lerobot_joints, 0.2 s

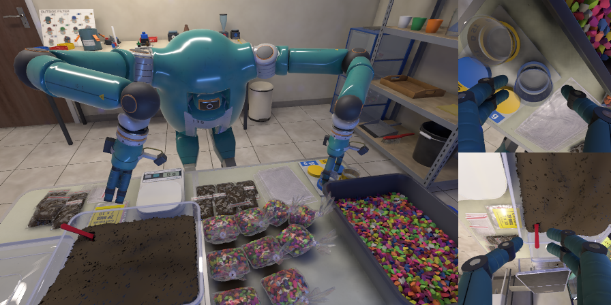R joints 129 70 -88 99 89 -105 59, 548 -290 186, -2 -42 -91, 100 -7 1, 32, tips 0 -25 146, 12 25 147, -12 25 147. L joints 90 90 -62 110 -90 79 -5, 495 338 66, 1 0 -100, 66 -75 0, 74, tips 0 47 146, 12 -45 147, -12 -45 147. Torso joints 268. Base. Camera 1019 -132 576, -80 19 -56, 24 97 -1
{"right_j1.pos": 128.7, "right_j2.pos": 70.2, "right_j3.pos": -87.9, "right_j4.pos": 98.8, "right_j5.pos": 89.3, "right_j6.pos": -104.9, "right_j7.pos": 59.1, "right_grip.pos": 26, "right_thumb_x.pos": 0.0, "right_thumb_y.pos": -24.9, "right_thumb_z.pos": 145.6, "right_index_x.pos": 11.5, "right_index_y.pos": 24.6, "right_index_z.pos": 146.6, "right_middle_x.pos": -11.5, "right_middle_y.pos": 24.6, "right_middle_z.pos": 146.6, "left_j1.pos": 90.0, "left_j2.pos": 89.9, "left_j3.pos": -62.2, "left_j4.pos": 110.3, "left_j5.pos": -90.4, "left_j6.pos": 78.9, "left_j7.pos": -4.9, "left_grip.pos": 59, "left_thumb_x.pos": 0.0, "left_thumb_y.pos": 46.5, "left_thumb_z.pos": 145.8, "left_index_x.pos": 11.5, "left_index_y.pos": -44.7, "left_index_z.pos": 146.7, "left_middle_x.pos": -11.5, "left_middle_y.pos": -44.7, "left_middle_z.pos": 146.7, "t1.pos": 268.4, "forward.pos": 0.0, "left.pos": 0.0, "turn_left.pos": 0.0}

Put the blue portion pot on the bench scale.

{"right_j1.pos": 128.2, "right_j2.pos": 68.8, "right_j3.pos": -96.5, "right_j4.pos": 99.5, "right_j5.pos": 82.6, "right_j6.pos": -105.0, "right_j7.pos": 60.5, "right_grip.pos": 16, "right_thumb_x.pos": 0.0, "right_thumb_y.pos": -18.4, "right_thumb_z.pos": 144.2, "right_index_x.pos": 11.5, "right_index_y.pos": 20.0, "right_index_z.pos": 145.6, "right_middle_x.pos": -11.5, "right_middle_y.pos": 20.0, "right_middle_z.pos": 145.6, "left_j1.pos": 89.3, "left_j2.pos": 89.4, "left_j3.pos": -62.6, "left_j4.pos": 109.9, "left_j5.pos": -91.3, "left_j6.pos": 78.0, "left_j7.pos": -4.9, "left_grip.pos": 59, "left_thumb_x.pos": 0.0, "left_thumb_y.pos": 46.3, "left_thumb_z.pos": 145.8, "left_index_x.pos": 11.5, "left_index_y.pos": -44.7, "left_index_z.pos": 146.7, "left_middle_x.pos": -11.5, "left_middle_y.pos": -44.7, "left_middle_z.pos": 146.7, "t1.pos": 268.0, "forward.pos": -0.1, "left.pos": 0.0, "turn_left.pos": 0.0}
